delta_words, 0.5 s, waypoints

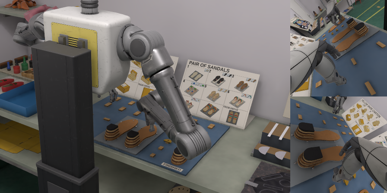R 41 897 1646, -1 100 -1, -19 1 98, 28, tips 14 19 123, 17 80 124, 7 47 80, -11 43 71. L -191 871 1924, 0 100 0, -85 0 53, 75, tips 11 -5 134, 26 -96 136, 7 -96 136, -11 -44 71. Base. Camera 989, 1 41 91, 100 -3 0

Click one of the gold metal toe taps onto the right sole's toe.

R right 80 down 34 away 4 cw 35 tipright 1 close 4t500504499i500498500m500500499r500500499 L right 0t500500500i500500500m500500500r500500500 B500500500
